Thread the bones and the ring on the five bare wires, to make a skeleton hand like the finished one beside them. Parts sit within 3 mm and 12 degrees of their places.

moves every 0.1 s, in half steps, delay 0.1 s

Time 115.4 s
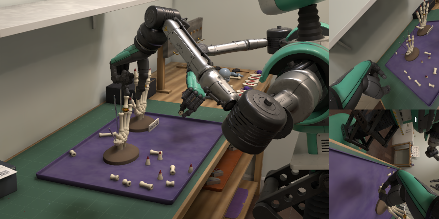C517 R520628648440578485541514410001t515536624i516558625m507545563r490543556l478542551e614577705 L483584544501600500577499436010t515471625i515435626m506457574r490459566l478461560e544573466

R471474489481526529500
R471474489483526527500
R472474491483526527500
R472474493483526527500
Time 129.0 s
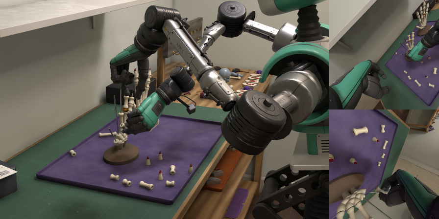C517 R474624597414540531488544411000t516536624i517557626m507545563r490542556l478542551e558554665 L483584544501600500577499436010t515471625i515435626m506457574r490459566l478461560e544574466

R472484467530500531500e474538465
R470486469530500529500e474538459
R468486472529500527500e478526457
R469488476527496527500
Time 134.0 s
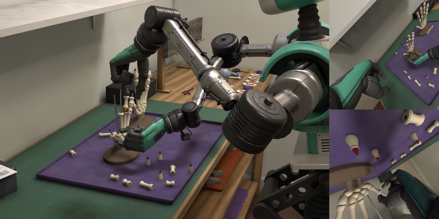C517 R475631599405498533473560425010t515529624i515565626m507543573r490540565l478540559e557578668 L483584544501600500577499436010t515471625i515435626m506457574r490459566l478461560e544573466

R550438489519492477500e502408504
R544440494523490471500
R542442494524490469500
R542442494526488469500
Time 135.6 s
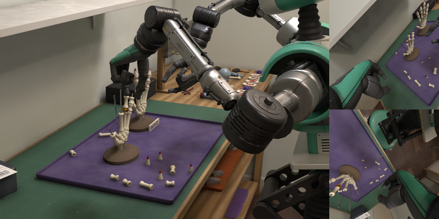C517 R509588598420557484560576475010t515529624i515565626m506544574r490540566l478540559e576537678 L483584544501600500577499436010t515471625i515435626m506457574r490459566l478461560e544573466

R519460519509484489500e512492505
R513468515506492494500e512488501
R509480510
hold
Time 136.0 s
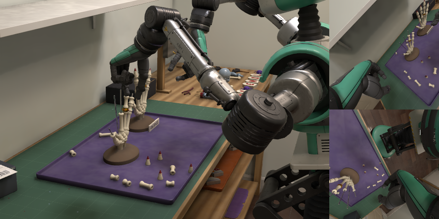C517 R512582601424562480565574483010t515529624i515565626m506544574r490540566l478540559e578535679 L483584544501600500577499436010t515471625i515435626m506457574r490459566l478461560e544573466

hold
hold
B501500504
B503499516
B507499532
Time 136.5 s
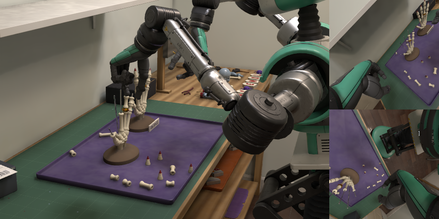C517 R512582600424562480565574484010t515529624i515565626m506544574r490540566l478540559e578535679 L483584543501600500577499437010t515471625i515435626m506457574r490459566l478461560e544573466

B510498549
B513498561
B515497569
B515497572
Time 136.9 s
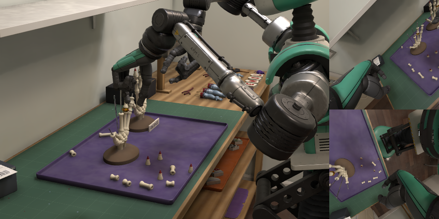C517 R505582585429562467567574495010t515529624i515565626m506544574r490540566l478540559e556535673 L486584523501600500587499451010t515471625i515435626m506457574r490459566l478461560e559573458

B515497571
B513498564
B511498553
B507499538
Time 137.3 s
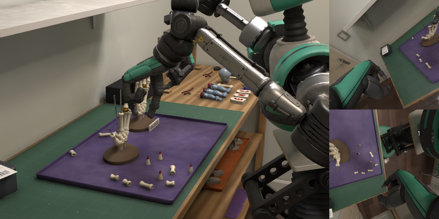C517 R500582566436563455567574507010t515529624i515565626m506544574r490540566l478540559e534535663 L492584503501600500595499467010t515471625i515435626m506457574r490459566l478461560e577573452

R502498500500498500500 B504499521
hold
R502498502500500500500
hold
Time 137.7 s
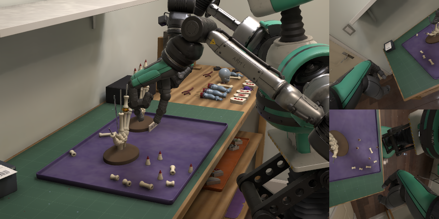C517 R499582563438563452567574510010t515529624i515565626m506544574r490540566l478540559e530535660 L495584499501600500596499471010t515471625i515435626m506457574r490459566l478461560e581573451

hold
hold
R492506498500502500500t500498500i500502500
R484510501500506500500
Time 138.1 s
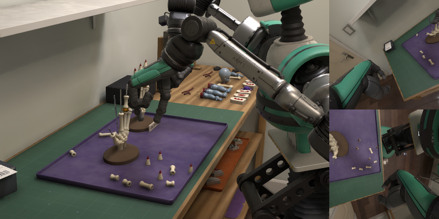C517 R499582563438563453567574510010t515529624i515565626m506544574r490540566l478540559e530535660 L495584499501600500596499471010t515471625i515435626m506457574r490459566l478461560e581573451

R478512505500516500500
R481510511500524500500
R483510513498532500500
R483510515498538500500e508486498
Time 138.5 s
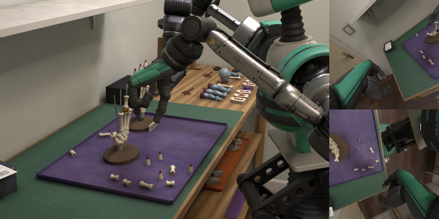C517 R495584564433563461568574502013t515527624i515566626m506544574r490540566l478540559e529535660 L494584499501600500596499471010t515471625i515435626m506457574r490459566l478461560e581573451

R483510517498542500500e510482495
R481514519498542498500e508486496
R477518521496540498500
R471522522496540500500
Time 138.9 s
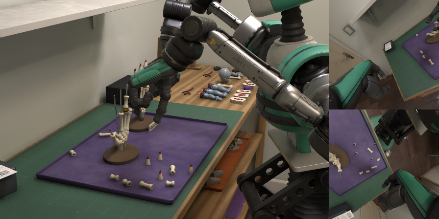C517 R490588569424563483565573478013t515527624i515567626m506544574r490540566l478540559e531533659 L495584499501600500596499471010t515471625i515435626m506457574r490459566l478461560e580573451

R465528526494542502500
R459534528494540502500
R456542530492540504500e498504502
R450548533490540505500e496506500
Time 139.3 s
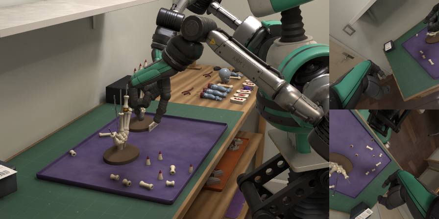C517 R481594576421561503554572457013t515527624i515567626m506544574r490540566l478540559e530533659 L495584499501600500596499471010t515471625i515435626m506457574r490459566l478461560e580573451

R448552533490540507500e494508500
R448556535490538507500e490516501
R448562537490538507500e488520501
R450566539488538505500e486522497
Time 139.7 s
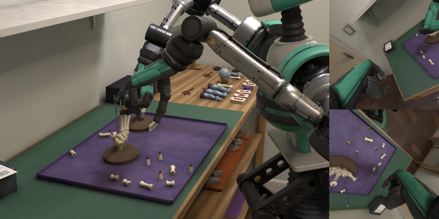C517 R470606583422559521536571439013t515527624i515567626m506544574r490540566l478540559e528536659 L495584499501600500596499471010t515471625i515435626m506457574r490459566l478461560e580573451

R456562536488538505500
R464558536488540503500
R470552532490540501500
R471542526490540501500
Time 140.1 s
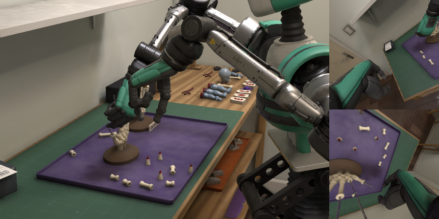C517 R462618591429560538516566426013t515527624i515567626m506544574r490540566l478540559e525541658 L495584499501600500596499471010t515471625i515435626m506457574r490459566l478461560e581573451

R475534519490538501500
R477528517490538499500
R477518511492540496500e487512477
R478510505492540496500e489506473
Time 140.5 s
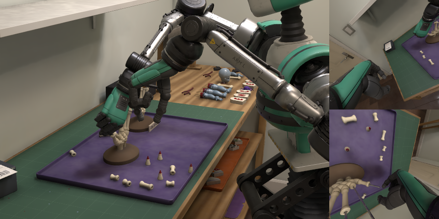C517 R458624596443563552495560420013t515527624i515567626m506544574r490540566l478540559e523545655 L495584499501600500596499471010t515471625i515435626m506457574r490459566l478461560e581573451

R478504503494540498500e488504467
R478500503494540498500
R478498501494540500500
R478494501494540500500
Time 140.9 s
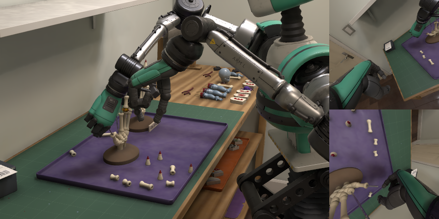C517 R453625596460567563472557422013t515527624i515567626m506544574r490540566l478540559e520546649 L495584499501600500596499471010t515471625i515435626m506457574r490459566l478461560e581573451

R480492501494540500500
R480492505496540500500
R482492507496540500500
R485492511494540500500e497500474
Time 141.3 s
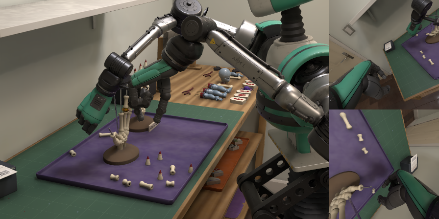C517 R450624598480569569451554432013t515527624i515567626m506544574r490540566l478540559e519548643 L495584499501600500596499471010t515471625i515435626m506457574r490459566l478461560e580573451

R485492515494540500500e495504482
R487494521494540500500e494520496
R489498525492540498500e494524506
R492498530490540499500
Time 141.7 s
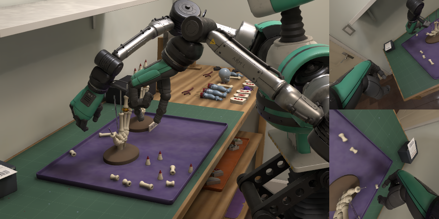C517 R448623601500573569434551445013t515527624i515567626m506544574r490540566l478540559e518551641 L494584499501600500596499471010t515471625i515435626m506457574r490459566l478461560e581573451

R496502538492540496500
R498506544492540496500
R500510548490540497500
R503512552490540497500
